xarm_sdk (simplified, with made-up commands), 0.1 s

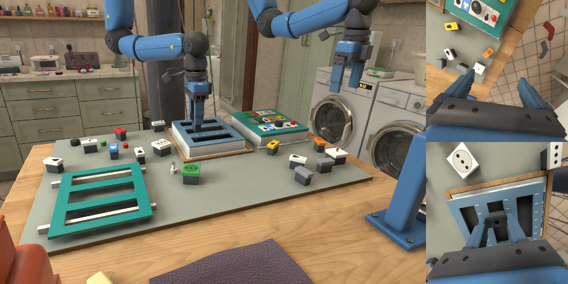R 316 -125 97, 0 0 -100, -96 28 0, 43. L 605 203 218, 0 0 -100, 0 100 0, 94. Base. Camera 999 -578 386, -72 55 -41, 60 80 2
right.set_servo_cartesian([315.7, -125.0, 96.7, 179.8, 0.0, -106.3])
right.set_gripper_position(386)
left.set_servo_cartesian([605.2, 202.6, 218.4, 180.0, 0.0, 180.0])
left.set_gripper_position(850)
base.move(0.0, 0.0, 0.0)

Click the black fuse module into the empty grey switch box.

right.set_servo_cartesian([315.2, -125.2, 77.1, 179.8, 0.0, -106.3])
right.set_gripper_position(280)
left.set_servo_cartesian([605.3, 202.5, 218.4, 180.0, 0.0, 180.0])
base.move(0.0, -0.1, 0.0)
